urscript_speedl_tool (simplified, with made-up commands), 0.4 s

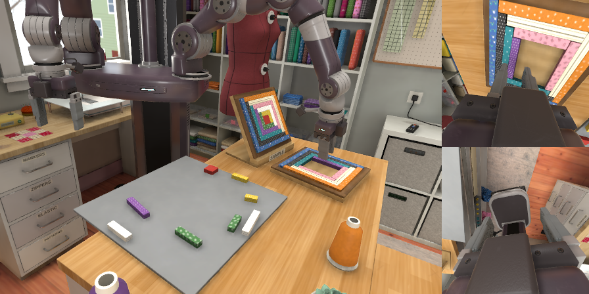R -412 269 703, 0 100 0, -99 0 15, 94. L 351 360 798, 17 97 18, -66 24 -71, 31. Base. Camera 1130, 2 41 91, 100 -5 0

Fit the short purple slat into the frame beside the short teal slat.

right: speedl(in_tool([0.000, 0.000, 0.000, 0.00, 0.00, 0.00]), a=5)
right: rq_move(0)
left: speedl(in_tool([-0.076, 0.178, -0.078, -0.08, 0.00, 0.02]), a=5)
left: rq_move(171)
set_base([0.000, 0.000, 0.000])
